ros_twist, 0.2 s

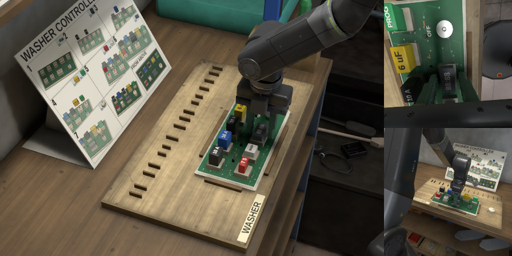R 497 80 68, 0 0 -100, -90 -43 0, 37. Base. Camera -119 851 918, 56 -51 -66, -67 -74 0

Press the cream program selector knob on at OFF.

twist: {linear: {x: 0.010, y: -0.003, z: 0.045}, angular: {x: 0.00, y: 0.00, z: 0.00}}
gripper: {position: 0.037}
cmd_vel: {linear: {x: 0.000, y: 0.000}, angular: {z: 0.00}}
